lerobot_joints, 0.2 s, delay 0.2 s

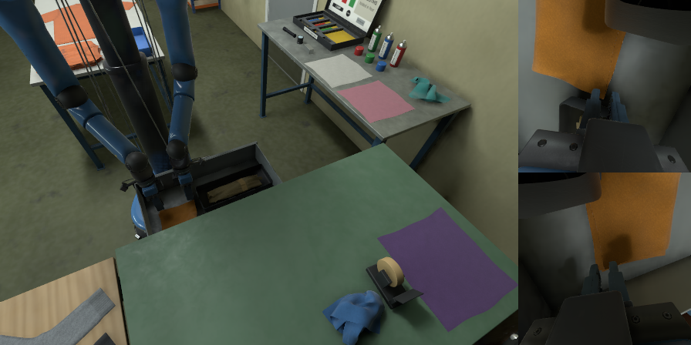R joints -28 -2 69 -7 -51 -57, 414 -60 47, 30 5 -95, 95 -2 30, 16. L joints -27 -2 70 -6 -50 -59, 413 64 47, 30 -6 -95, -95 -2 -30, 16. Torso joints 800. Base. Camera 1113 48 1007, -56 28 -78, 42 91 2
{"right_j1.pos": -28.4, "right_j2.pos": -1.8, "right_j3.pos": 69.0, "right_j4.pos": -7.1, "right_j5.pos": -50.6, "right_j6.pos": -57.3, "right_grip.pos": 17, "left_j1.pos": -27.4, "left_j2.pos": -2.3, "left_j3.pos": 69.5, "left_j4.pos": -6.5, "left_j5.pos": -50.4, "left_j6.pos": -58.7, "left_grip.pos": 17, "t1.pos": 799.7, "forward.pos": 0.0, "left.pos": 0.0, "turn_left.pos": 0.0}

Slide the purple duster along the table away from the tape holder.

{"right_j1.pos": -27.5, "right_j2.pos": -3.4, "right_j3.pos": 76.3, "right_j4.pos": -5.2, "right_j5.pos": -57.9, "right_j6.pos": -59.7, "right_grip.pos": 17, "left_j1.pos": -26.7, "left_j2.pos": -3.7, "left_j3.pos": 76.8, "left_j4.pos": -5.0, "left_j5.pos": -57.8, "left_j6.pos": -60.7, "left_grip.pos": 17, "t1.pos": 799.7, "forward.pos": 0.0, "left.pos": 0.0, "turn_left.pos": 0.0}
